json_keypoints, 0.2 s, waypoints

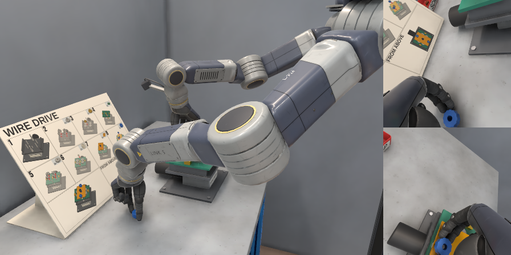R 536 -3 138, 3 22 -98, -13 -97 -22, 24, tips 14 26 125, 24 64 126, 6 65 125, -10 43 56, -22 42 51. L 562 230 19, -9 10 -99, -70 70 13, 33, tips 15 -23 125, 24 -70 126, 6 -71 125, -10 -40 66, -22 -39 59. Base. Camera 190 797 486, 34 -88 -33, -93 -35 0
{"right": {"points": [532.3, -29.4, 255.3, 538.8, 17.8, 143.1, 533.3, -24.5, 133.5], "thumb": [14.4, 25.9, 124.9], "index": [24.2, 64.4, 125.7], "middle": [6.3, 64.7, 125.3], "ring": [-10.5, 42.9, 56.1], "little": [-22.0, 42.1, 50.6]}, "left": {"points": [573.3, 218.7, 138.2, 543.7, 248.6, 22.8, 580.6, 211.6, 15.8], "thumb": [14.8, -23.0, 124.6], "index": [23.9, -70.4, 125.8], "middle": [6.0, -70.9, 125.2], "ring": [-9.7, -40.2, 66.2], "little": [-21.7, -39.1, 59.3]}, "base": [0.0, 0.0, 0.000]}

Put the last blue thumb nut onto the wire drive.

{"right": {"points": [541.4, -29.6, 256.6, 532.6, 20.0, 145.0, 541.4, -26.7, 134.2], "thumb": [14.5, 23.4, 124.9], "index": [24.2, 67.4, 125.7], "middle": [6.3, 67.7, 125.3], "ring": [-10.7, 43.1, 56.1], "little": [-21.4, 41.6, 51.0]}, "left": {"points": [573.2, 218.6, 138.2, 543.6, 248.6, 22.8, 580.6, 211.5, 15.7], "thumb": [14.9, -23.2, 124.5], "index": [23.8, -70.4, 125.8], "middle": [6.8, -70.6, 125.1], "ring": [-9.8, -39.9, 65.8], "little": [-21.5, -39.1, 59.4]}}
